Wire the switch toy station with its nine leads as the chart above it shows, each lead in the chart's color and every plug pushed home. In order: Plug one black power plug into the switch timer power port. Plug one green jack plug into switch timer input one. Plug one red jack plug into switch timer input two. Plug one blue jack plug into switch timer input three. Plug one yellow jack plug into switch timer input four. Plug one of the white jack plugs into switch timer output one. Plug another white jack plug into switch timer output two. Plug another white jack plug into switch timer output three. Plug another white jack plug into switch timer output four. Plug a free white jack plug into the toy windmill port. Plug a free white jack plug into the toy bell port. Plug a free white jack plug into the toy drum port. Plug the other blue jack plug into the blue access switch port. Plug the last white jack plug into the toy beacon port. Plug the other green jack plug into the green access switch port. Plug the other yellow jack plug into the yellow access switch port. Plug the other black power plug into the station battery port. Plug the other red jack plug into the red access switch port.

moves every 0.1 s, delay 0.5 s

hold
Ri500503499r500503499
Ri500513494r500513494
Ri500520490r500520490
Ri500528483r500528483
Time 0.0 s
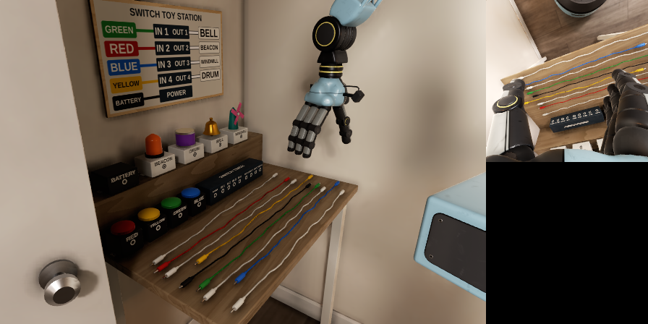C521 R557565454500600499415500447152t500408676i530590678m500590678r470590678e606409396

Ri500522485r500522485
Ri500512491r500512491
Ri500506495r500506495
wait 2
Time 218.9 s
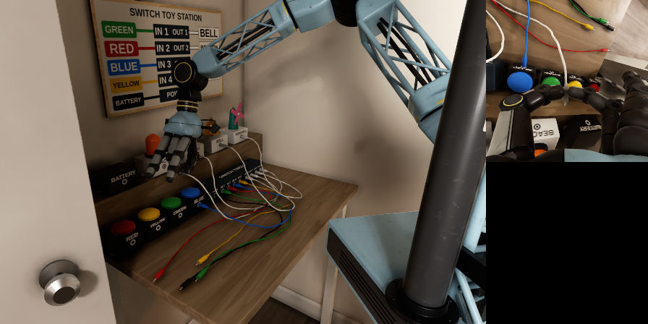C521 R456588456487595471461468414003t500484659i530605671m500511661r470608670e566473450

R496502503501500500500r500497502
Rt500521485i500498501m500469476r500495503
R500500500i500498501r500494504
Rt500521484m500468474
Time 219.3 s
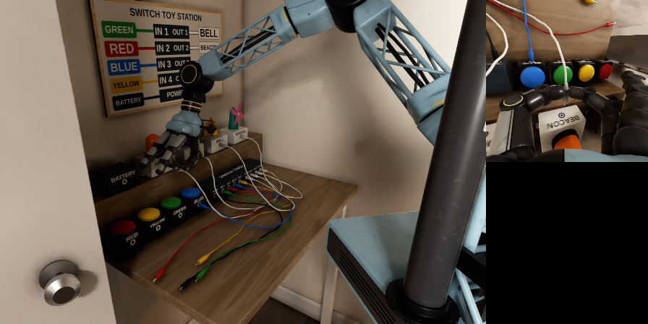C521 R451590466480593470447464424003t500484659i530603672m500511661r470612668e565477454

hold
Rt500522483i500498501m500467473r500498501
hold
hold
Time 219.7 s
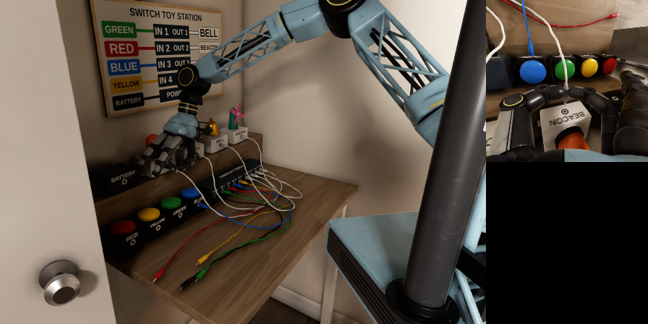C521 R449592468480593470446464424003t500484659i530601673m500511661r470609669e563479455

Rt500523482i500498501m500466471r500498501
hold
Rt500524482i500498501m500465470r500497501
Rt500524481i500498501r500497501
Ri500508496m500464469r500509494
Ri500520488r500522485
Ri500522486r500522485
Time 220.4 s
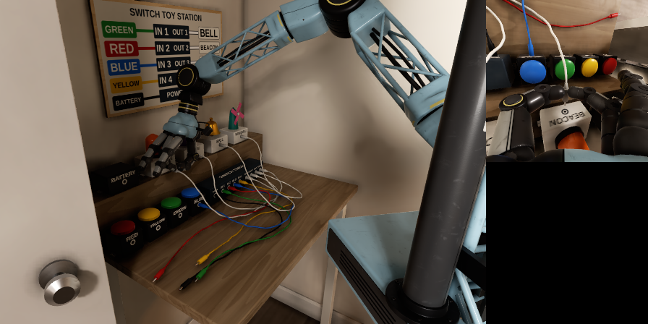C521 R449592468480593471446464424003t500484659i530598674m500511661r470603673e563479455

Ri500519486r500516488
Ri500513490r500508493
hold
hold
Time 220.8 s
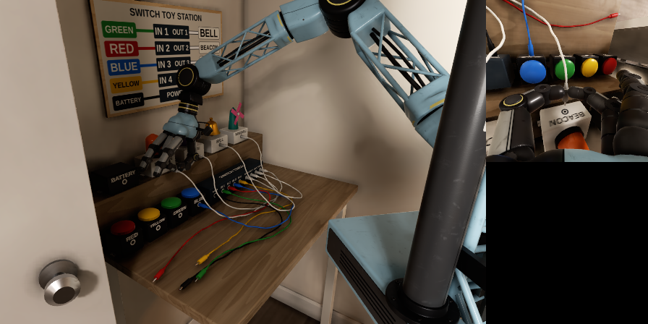C521 R449592468480593471446464424003t500484659i530598674m500511661r470602673e563479455

hold
hold
hold
R499499501
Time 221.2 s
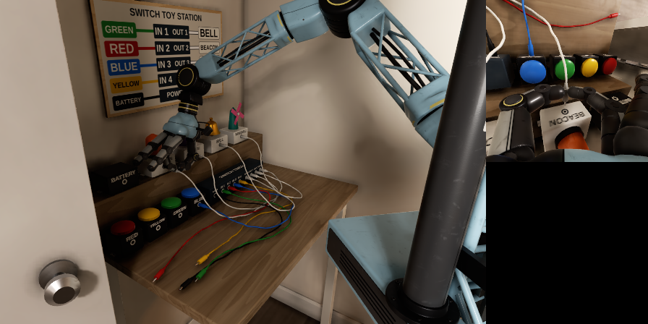C521 R449592468480593471446464424003t500484659i530625657m500511661r470625657e563479455

R497499502
R494499504
R491499506
R491499506
R493500505
R495500503
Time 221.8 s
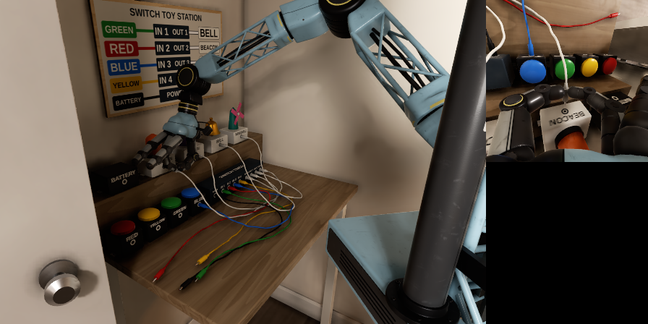C521 R448592468480593471446464424003t500484659i530627655m500511661r470626655e563479455

R496500503
hold
hold
hold
